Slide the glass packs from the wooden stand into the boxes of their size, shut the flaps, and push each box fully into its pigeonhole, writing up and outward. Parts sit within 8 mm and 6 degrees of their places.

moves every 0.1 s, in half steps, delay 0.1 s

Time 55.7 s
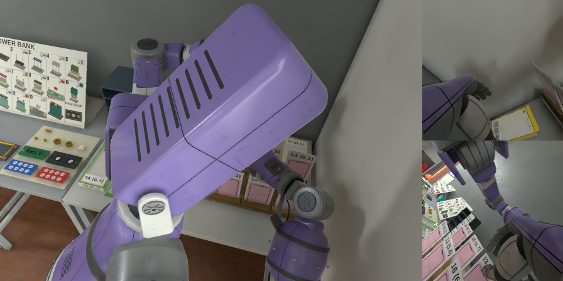C546 R528651375475574562445436554023t515528624i524566625m506566625r490540566e531672279 L563660430515599499402514510096t515517621i521393623m504391623r487389620e458611436

L543602565510514498500t500498501i500498499
L564594549513514504500
L582588533517514508500
L591580519519514510500e620534486
L584574512517512508500e614532477
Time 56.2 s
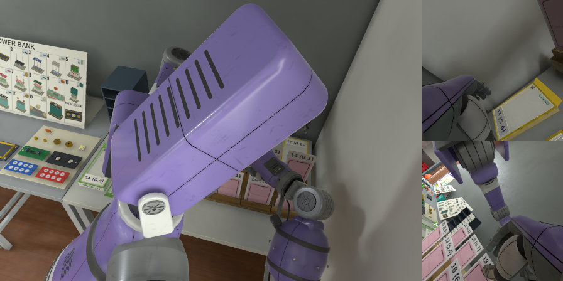C546 R528651375475574562445436554023t515528624i524566625m506566625r490540566e531672279 L576684444513599507403511523096t515516621i521390622m504389623r487389620e477618437

L561560506513508504500
L535552501507504504500
L516526501
hold
L501498499501500499500
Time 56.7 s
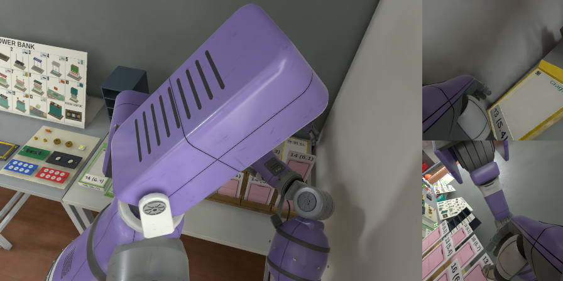C546 R528651375475574562445436554023t515528624i524566625m506566625r490540566e531672279 L590699447508599515405503530096t515516621i521390622m504389623r487389620e497625432

hold
L501500499
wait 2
Lt500497501i500502501m500501500r500504502
Lt500490503i500505502m500504501
Lt500499501i500502501m500503501
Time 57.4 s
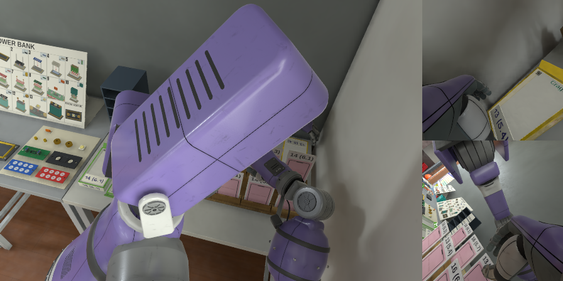C546 R528651375475574562445436554023t515528624i524566625m506566625r490540566e531672279 L590699447509598515405504530096t515515621i521391622m504390623r487390620e497625432

Lt500495501i500503501
Lt500481503i500511503m500506501
Lt500499500i501500500m500500501
Lt500507499i500497500m500500501r500501500
Lt500512498i500494499m500498500r500500499
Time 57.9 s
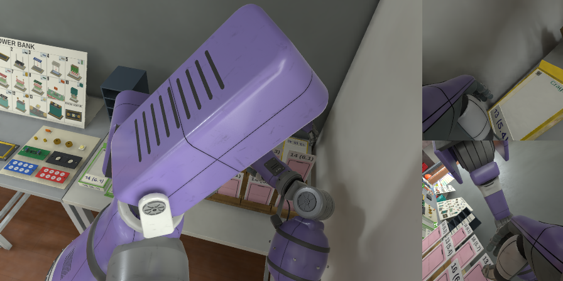C546 R528651375475574562445436554023t515528624i524566625m506566625r490540566e531672279 L590699447509598515405504530088t515500625i521399625m504395625r488393622e497625432

Lr500499500
Lr500499500
L500512500
L501534499
L503542500
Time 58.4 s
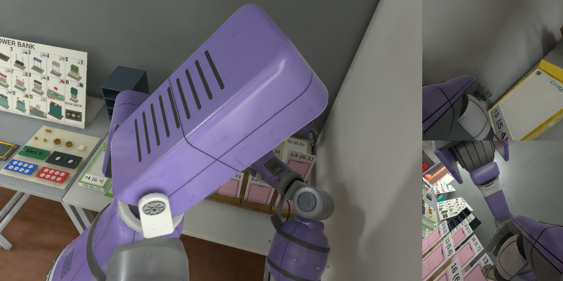C546 R528651375475574562445436554023t515528624i524566625m506566625r490540566e531672279 L590700447509598515405504530096t515512623i521394624m504393625r488392621e497626432

L501536501
L500526500
L500516500
L501508499
L500504500
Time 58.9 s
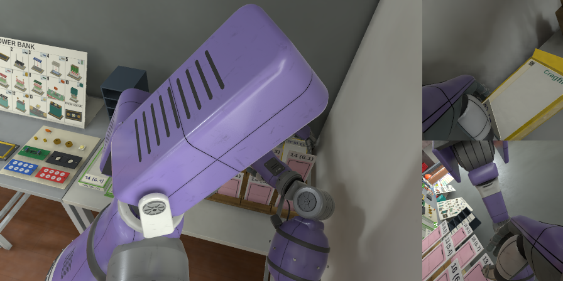C546 R528651375475574562445436554023t515528624i524566625m506566625r490540566e531672279 L590709446509598515405504530096t515512623i521394624m504393625r488392621e500631430

hold
hold
Lt500495501m500505500r500506500
L500498500t500489501m500511500r500512500
L500498500t500490501m500513500r500513500
Lt500493502i500505502m500500501r500502500
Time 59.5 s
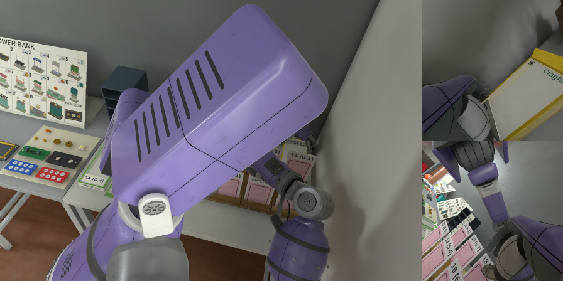C546 R528651375475574562445436554023t515528624i524566625m506566625r490540566e531672279 L590709446509598515405504530095t515507624i521394624m504401625r487401621e500631430

Lt500476504i499513504m500503501
Lt500459501i499520504m500508500
Lt501456499i499522504m500513500r501509501
Lt501457498i500523504m501515500
Lt501459498
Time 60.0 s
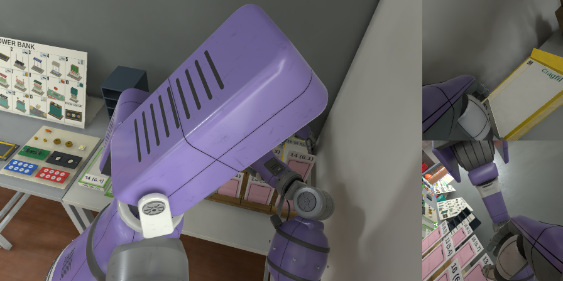C546 R528651375475574562445436554023t515528624i524566625m506566625r490540566e531672279 L590709447509598515405504530090t516503625i520396625m504399625r488399621e500631430

hold
Lm500515500
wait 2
R499498496501502501500 L500498500
R494488475507508501500e501508459 L500476500
R487476451516518504500e500512417 L499446499t499459498r500510502
R481460428527530507500e487520381 L494412492
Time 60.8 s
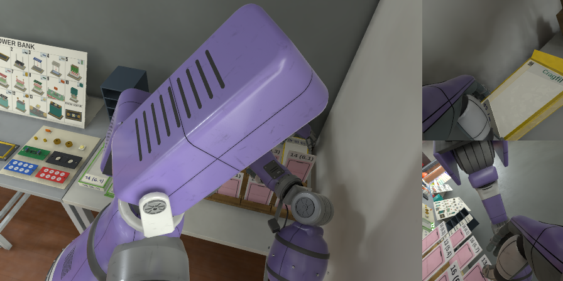C546 R527649371477572566449434554023t515528624i524566625m506566625r490540566e531673275 L590705447509598515405504530090t516503625i521397625m504400626r488400621e499629430

R481446420534540508500e463528380 L487392485
R503430436537544508500e451528419 L479382479499500501500
R538422461535544509500 L476380476
R572420478530542512500 L476380473496500501500
R590424485524538512500 L477382466
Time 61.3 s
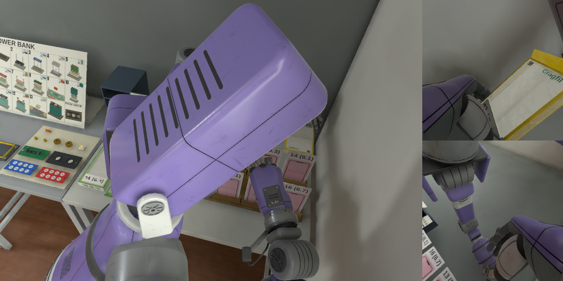C546 R531631356503547588474415546023t515527624i524566625m506566625r490540566e523679252 L585675441509598515405504530090t516503625i521397625m504400626r487400622e488617435

R595428489520534511500e521488518 L474388455496498501500
R588436490517528511500e537476505 L465402441493496502500
R571448493514522508500e535476501 L455428420490494502500
R554462494511518506500 L448456402489490500500
R528480497 L442478393487488502500t498459498m501515500r501509501
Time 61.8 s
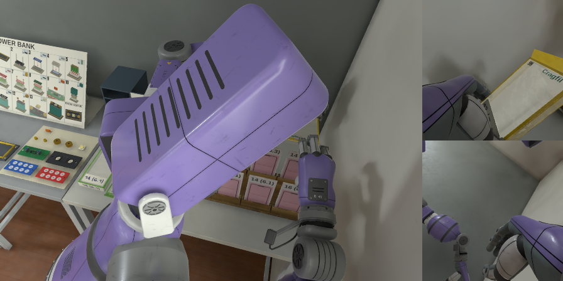C546 R554613354523533592494407535023t515527624i524566625m506566625r490540566e529675254 L576650424508599510403505525090t516503625i521397625m504400626r487400622e477612437

R507494501 L441488392487488502500
L442486396484492502500
L448478404483498503500
L458474426484502504500
L474476452487504504500
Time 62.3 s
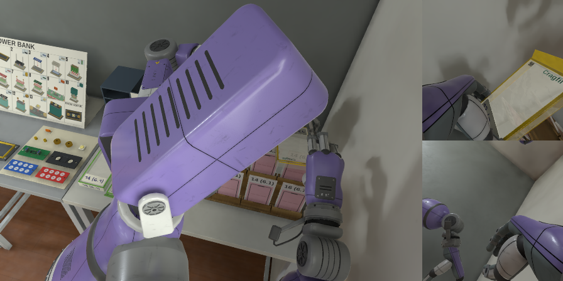C546 R556611354525532591495406534023t515527624i524566625m506566625r490540566e530674256 L560644396507600498402507517090t514503625i521397625m504400626r488400622e469612437

L490484476492504503500
L497494492
hold
hold
B499500502
B497501508
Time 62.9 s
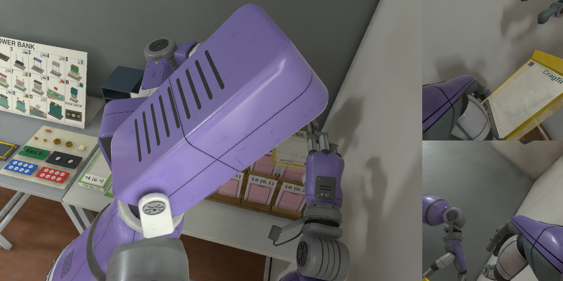C546 R556611354525532591495406534023t515527624i524566625m506566625r490540566e530674256 L558641392505600494402506519090t514503625i521397625m504400626r488400622e469611437

B493502518
B488502528
B484503536
B481504545
B478504552
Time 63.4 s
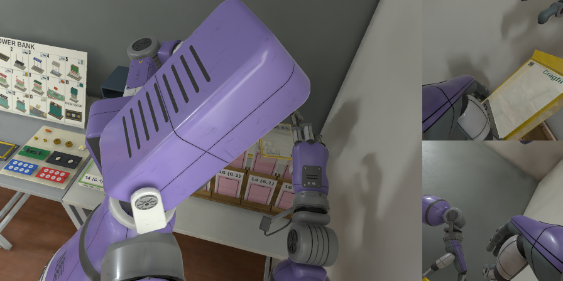C546 R548611361517532593493406534023t515527624i524566625m506566625r490540566e529674262 L546641399505600494401506511090t514503625i521397625m504400626r488400622e454611437

B475504559
B473505564
B471505570
B469505573
Lt501459498i500521504r500510501 B467506578
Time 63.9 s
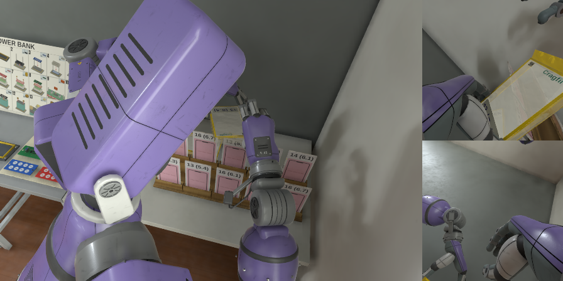C546 R519611379495532595485406531023t515527624i524566625m506566625r490540566e524674278 L509641416507600495401506488090t514503625i521397625m504400626r488400622e410611431

B466506580
B466505579
B466505580
B467505578
B468505575
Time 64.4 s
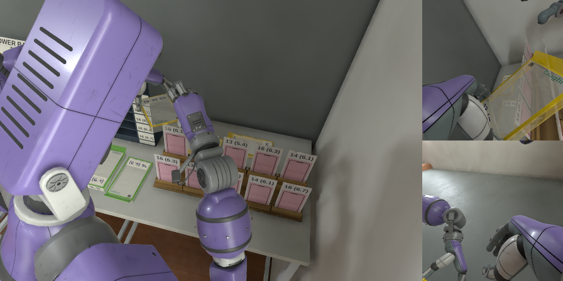C546 R477611392467532589476406525023t515527624i524566625m506566625r490540566e512674297 L456641423508600498409506458090t515503625i521397625m504400626r487400622e357611409

B470505572
B471505569
B474505562
B477504556
B480504549
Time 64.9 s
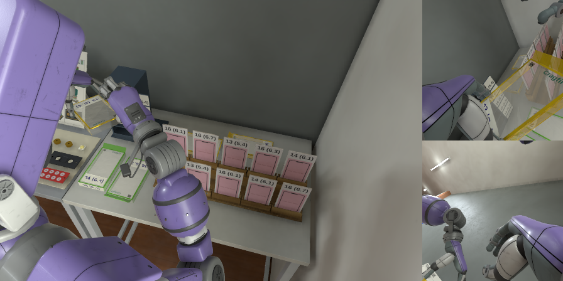C546 R438611391445532577470406518023t515527624i524566625m506566625r490540566e497674309 L409641417509600500424506436090t515503625i521397625m504400626r487400622e318611376

B483504541
B487503531
B490502524
B494501515
hold
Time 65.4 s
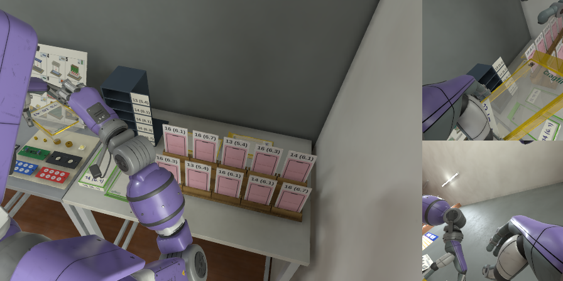C546 R417611387434532568468406513023t515527624i524566625m506566625r490540566e488674315 L386641408508600501434506425090t515503625i521397625m504400626r487400622e301611354

hold
hold
hold
L499500499
hold
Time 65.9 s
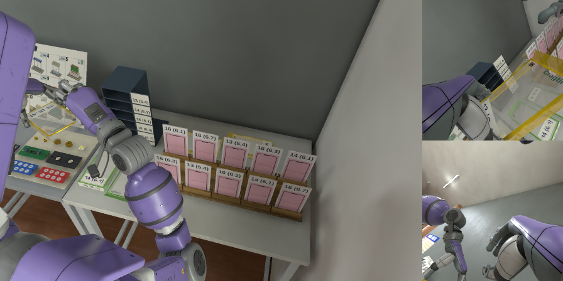C546 R417611387433532567468406513023t515527624i524566625m506566625r490540566e488674315 L384641408508600501435506425090t515503625i521397625m504400626r487400622e300611353

hold
R504502501497502500500 L504502501
R521514501490508499500 L523514497492496500500
R542528499480516495500 L547532492480494497500
R568544502467526493500 L573550493473490493500
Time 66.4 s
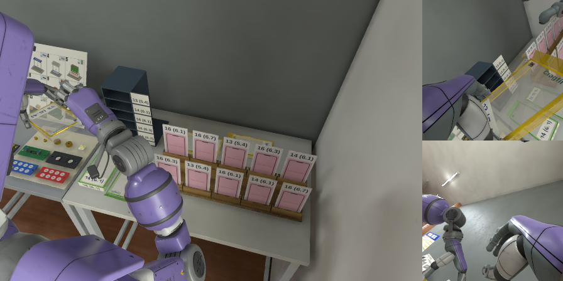C546 R418613387435534568468407517023t515527624i524566625m506566625r490540566e488675314 L386643407508600499436504424090t515503625i521397625m504400626r487400622e301611355

R586554506457532492500 L590566496470486488500
R595560506453536491500 L595576500471486481500
R598564506452538489500 L593584504477484472500
R596562507452538489500 L582584513487482465500
R598562509452538489500e531480500 L572582517492480459500
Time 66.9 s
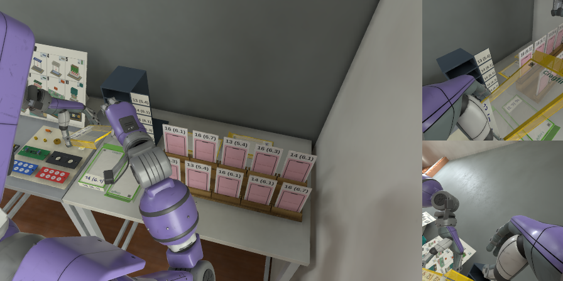C546 R443629388460565564473424560023t515527624i524566625m506566625r490540566e494676306 L410661406524594475445492417090t515503625i521397625m504400626r487400622e314616371

R598564509452538489500 L553568518497484463500
R599566510449538489500 L534550517501488470500
R596564510450538488500 L516524510503492483500e503512500
R598566512450538488500
R598566512452536489500
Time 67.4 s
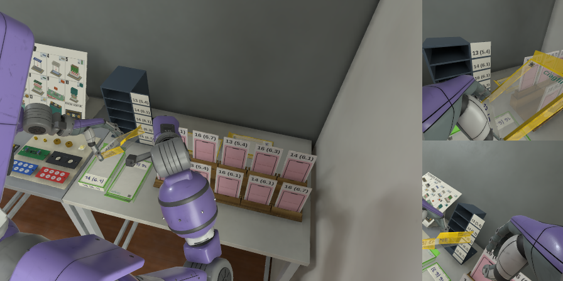C546 R471648390486592536497463593023t515527624i524566625m506566625r490540566e503669307 L424676410552582477455503411090t515503625i521397625m504400626r487400622e318625374

R595568512453536491500
R577572510463530492500 L500500500
R552570506476520493500
R527566501487510496500
R506550500497502497500
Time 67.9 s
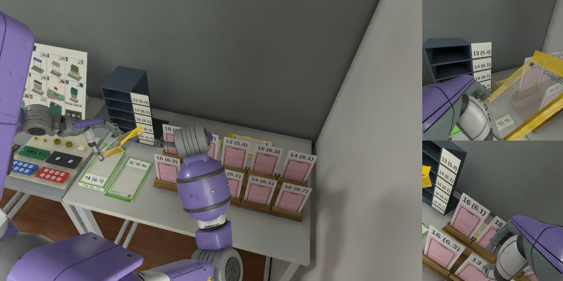C546 R494668391499600501523499597023t515527624i524566625m506566625r490540566e507664309 L424676410553582477455504411090t515503625i521397625m504400626r487400622e318624374

R499528501 Lt501460499i499520504r500510502
hold
R500500500
hold
Rt500502500i500499500m500498500
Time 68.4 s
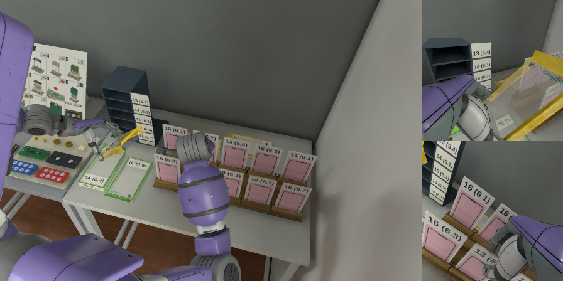C546 R495675391500600500524500597023t515527624i524566625m506566625r490540566e506666307 L424676410553582477455504411090t515504625i521397625m504400626r487400622e318624374

Rt500504500i500496500m500496500
Rm500496500
Rt500504500i500496500m500496500
Rt500503500i500496500m500496500
Rt500503500i500496500m500496500
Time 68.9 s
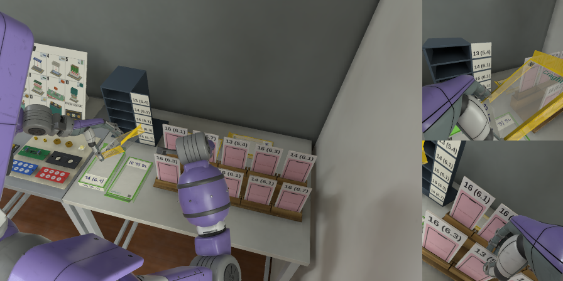C546 R495675391500600500524500597014t515532624i524561625m506560625r490540566e506666306 L424676410553582477455504411090t515504625i521397625m504400626r487400622e318624374

Rt500503500i500496500m500496500
Rt500503500i500496500m500495500
Rt500503500i500496500m500495500
Rt500504500i500496500m500495500
Rt500502500i500495500m500498500
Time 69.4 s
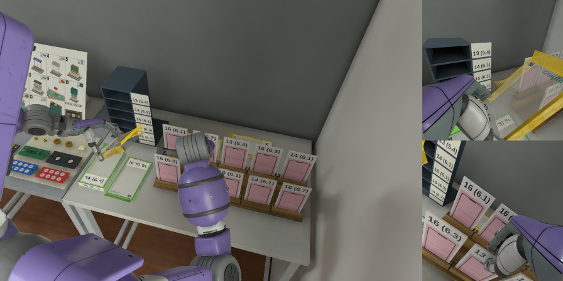C546 R495674391500600500524500597003t515536624i524555625m506554625r490540566e506666306 L424676410553582477455504411090t515504625i521397625m504400626r487400622e318624374

Ri500500499m500499499 Lt499460498r501509501
Rt500506498i499499499m500497498r500500499
Rt501511496i499498498m500495497r500500497
R500496500t501511496i499496498
R500474500i499495498m499494497r500500497
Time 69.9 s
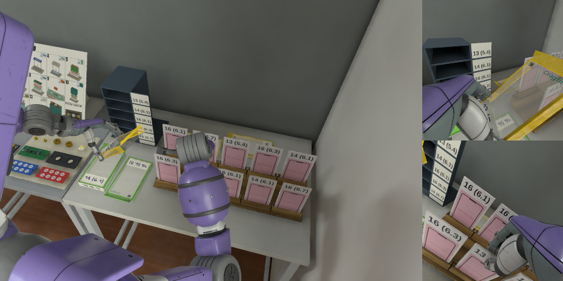C546 R495675391500600500524500597001t515538624i524554625m506553625r490540564e506666306 L424676410553582477455504411090t515504624i521397625m504400626r488400622e318624374

R499444499500498500500i499495499r500500497
R494416486501488501500
R490398470506476503500r500501497e534454514
R487392451510460504500e563436484
R484398437513446507500e574430458
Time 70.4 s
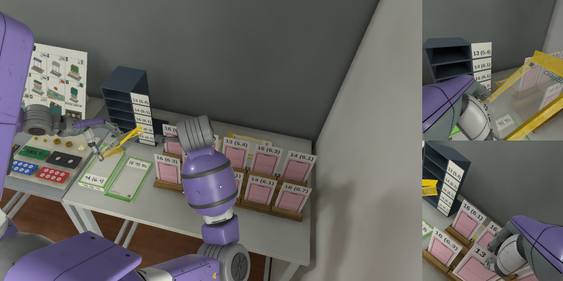C546 R493654387499600504511497599000t516538624i524553625m506553625r490541559e510659311 L424676410553582477455504411090t515504624i521397625m504400626r488400622e318624374

R481408439519442510500r500501497e557448453
R478416451524442512500e531474463
R478432468530448515500
R480444480536452518500
R483458492540454519500
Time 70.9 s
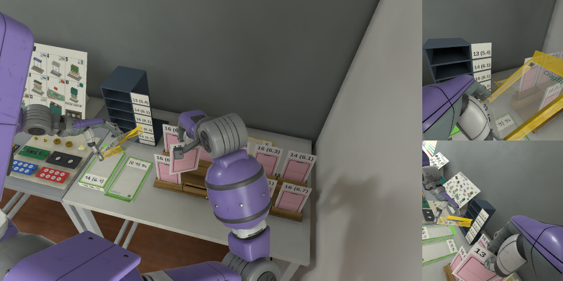C546 R487632375484596522463473589000t516538624i524553625m506553625r490542556e522649301 L424676410553582477455504411090t515504624i521397625m504400626r488400622e318624374

R484466502544456521500
R486474509543460522500
R485478513543460522500
R478486517543462522500e447546535
R469498520538466521500
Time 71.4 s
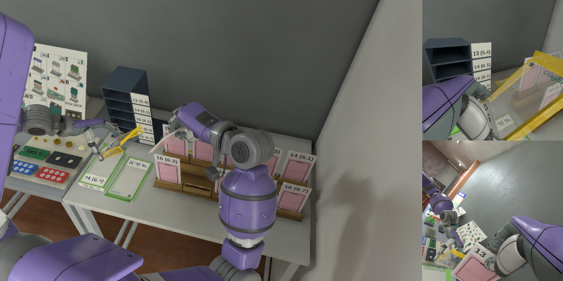C546 R481622377452575545443434549000t516538624i524553625m506553625r490542556e515660301 L424676410553582477455504411090t515504624i521397625m504400626r488400622e318624374

R463514520524478512500
R463526517511490506500
R477520509
hold
R500500500
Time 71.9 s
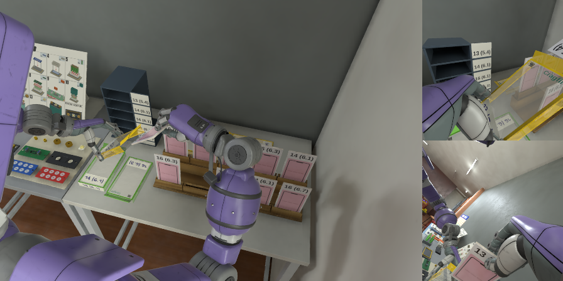C546 R473625381440563549443423530000t516538624i524553625m506553625r490542556e504669307 L424676410553582477455504411090t515504624i521397625m504400626r488400622e318624374

hold
R497500500
R492502500506494503500
R486506503509490506500
R480514506506492503500
R477522509
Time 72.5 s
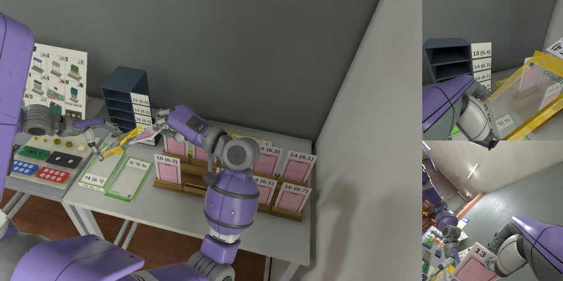C546 R471626381437560549444421525000t516538624i524553625m506553625r490542556e502670307 L424676410553582477455504411090t515504624i521397625m504400626r488400622e318624374

R480518506
R486510500
R490508496
R491506494 Li500519504r500509501
R493506502499498501500
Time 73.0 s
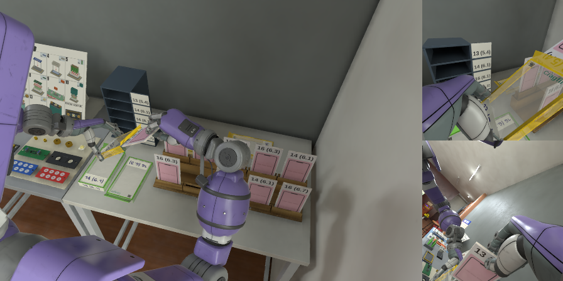C546 R466630382436560548443421524000t516538624i524553625m506553625r490542556e499672307 L424676410553582477455504411090t515504624i521397625m504400626r488400622e318624374

R494510511496494504500
R496516524493490504500
R495522534489488506500t500510497m500495498r500501500
R489530540489488506500
R481536537490488504500
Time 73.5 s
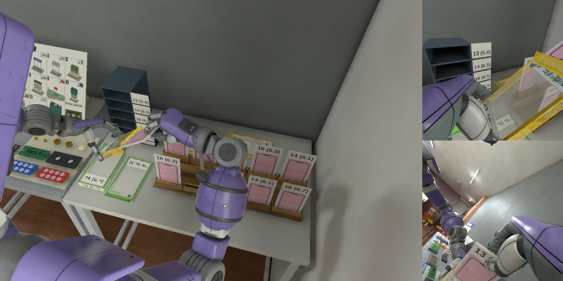C546 R464634386431560540445420524000t516538624i524553625m506553625r490542556e498672310 L424676410553582477455504411090t515504624i521397625m504401626r487401622e318624374

R472540531494492503500
R464544526
R462544522
R468536516e484510496
R480520509e497504494
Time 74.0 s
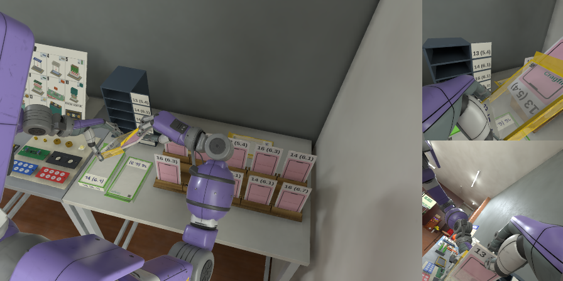C546 R456645394427560533445420524000t515538624i524553625m506553625r490543556e491673314 L424676410553582477455504411090t515504624i521397625m504401626r487401622e318624374

R494506503
hold
hold
R499504501t500507498i499496499m500496498
R494506503t500502499i500499499m500499499
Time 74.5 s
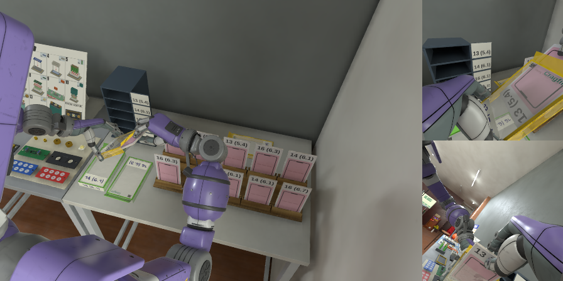C546 R454648395427560533445420525000t515538624i524553625m506553625r490543556e491673314 L424676410553582477455504411090t515504624i521397625m504401626r487401622e318624374

R492506503t500499500i500501500m500501500
R496504501t500499500i500502500m500501500
R515488493t500498500i500502500m500502500
R539468488497502497500t500498500i500502500m500503500
R561452501484508487500t500495500i500506500m500507500r500499501
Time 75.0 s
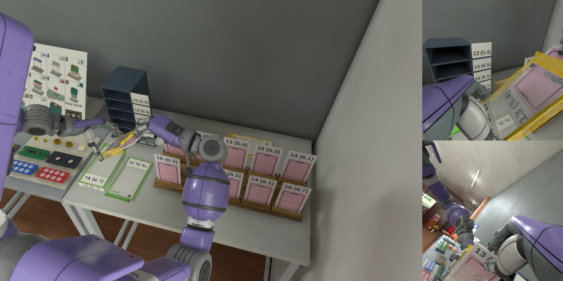C546 R455647395428560533445420525005t515535624i524556625m507555625r490543556e491674314 L424676410553582477455504411090t515504624i521397625m504401626r487401622e318624374

R575444520473516476500t500492500i500510500m500511500r500499505
R575446537464524468500t500494500r500497506
R571454544459530465500r500498507
R570462540459536468500m500501500r500499505 Lt501459499i500518504
R568470530461542471500
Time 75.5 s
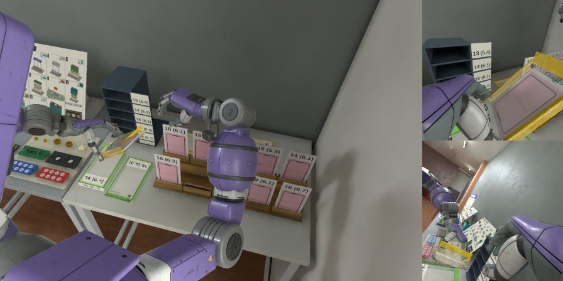C546 R475634402452585523437448558023t515528624i524566625m507566625r490540563e507654321 L424676410553582477455504411090t515504624i521397625m504401626r487401622e318624374

R565478519464548474500
R564488509469550478500r500500501
R572494506471554481500
R582500505474556483500
R600514503480558483500
